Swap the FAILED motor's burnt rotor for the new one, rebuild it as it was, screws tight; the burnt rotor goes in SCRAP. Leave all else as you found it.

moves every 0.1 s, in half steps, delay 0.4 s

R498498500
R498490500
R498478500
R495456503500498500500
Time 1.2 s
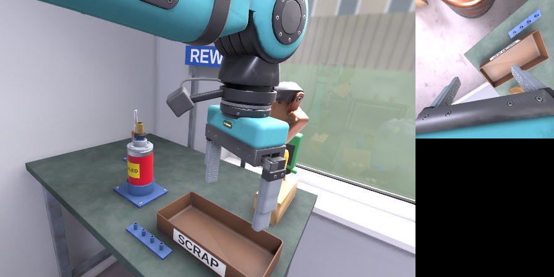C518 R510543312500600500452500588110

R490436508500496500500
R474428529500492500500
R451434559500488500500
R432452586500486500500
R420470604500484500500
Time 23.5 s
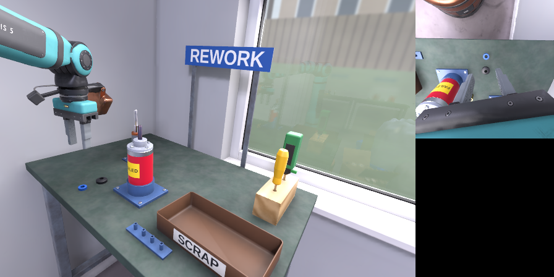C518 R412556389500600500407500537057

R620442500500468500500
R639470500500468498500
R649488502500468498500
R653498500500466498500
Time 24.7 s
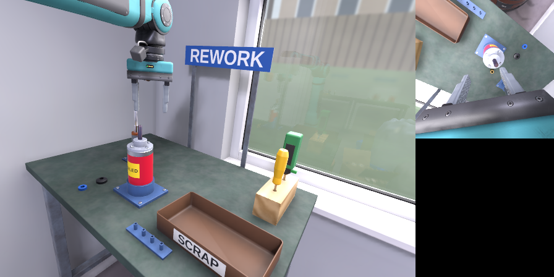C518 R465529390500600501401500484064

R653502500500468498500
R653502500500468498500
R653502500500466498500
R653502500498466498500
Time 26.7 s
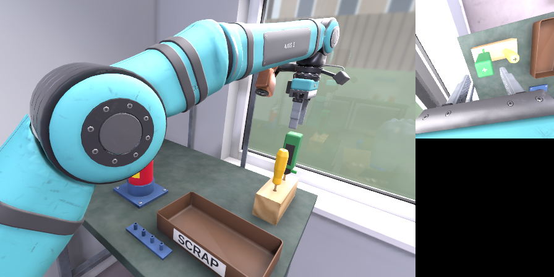C518 R567532393500600501440501420064

R501592496
R501602496
R501596496
R499574496
R498550498
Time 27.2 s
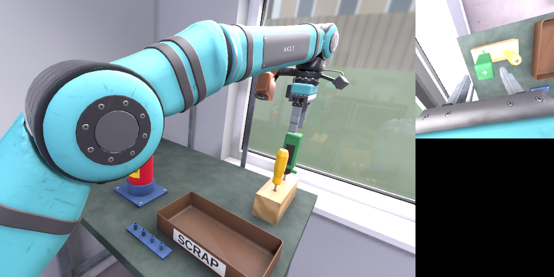C518 R567536393500600500440501420064

R498528498
hold
R498502498
hold
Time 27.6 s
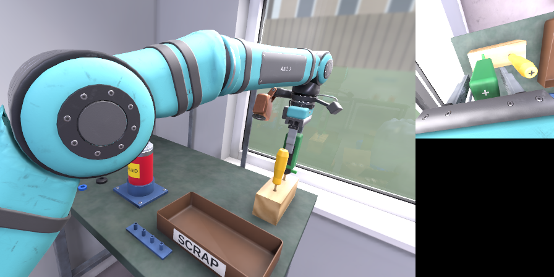C518 R567552393500600500440500420064

hold
hold
R498496498500500500460
R498496498500500500460
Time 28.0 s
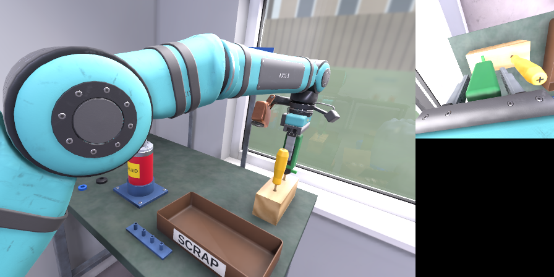C518 R567556393500600500440500420064

R498496498500500500460
R498498498500500500460
R499494496500500500490
R499482496500500500490
R501462496500500500490
R500424498
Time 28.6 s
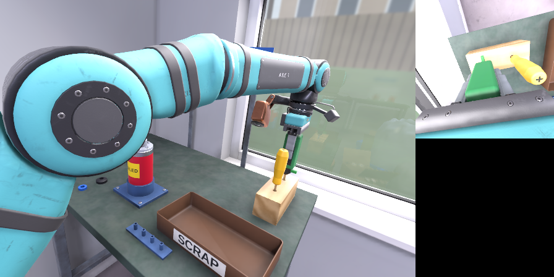C518 R567556393500600500440500420042

R498390498
R491364496
R478352496
R448362494
R416382491
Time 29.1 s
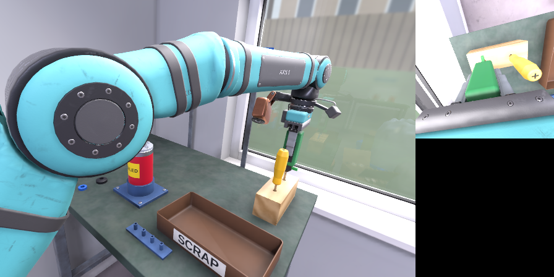C518 R567552393499600500440500420042

R384412489
R364434487
R352454486
R350464486
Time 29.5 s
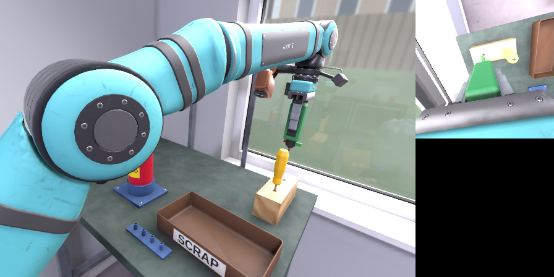C518 R565531393500600500440500420042

R347468487
R347470487
R345470487
R346470485
